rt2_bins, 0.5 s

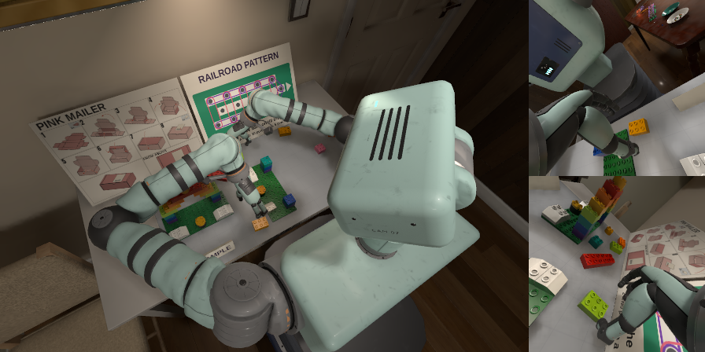R 551 20 69, -1 0 -100, 23 97 0, 42, tips 13 2 99, 13 76 100, 5 36 62. L 297 102 125, -1 0 -100, 95 30 -1, 62, tips 12 -2 104, 18 -77 105, 3 -77 105. Base. Camera 35 232 798, 42 -28 -86, -50 -86 4

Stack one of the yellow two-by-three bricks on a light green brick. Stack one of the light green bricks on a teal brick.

0 128 127 129 128 127 128 122 128 128 128 128 128 128 128 128 128 107 106 84 127 127 58 59 128 128 128 128 128 128 128 128 128 128 128 128
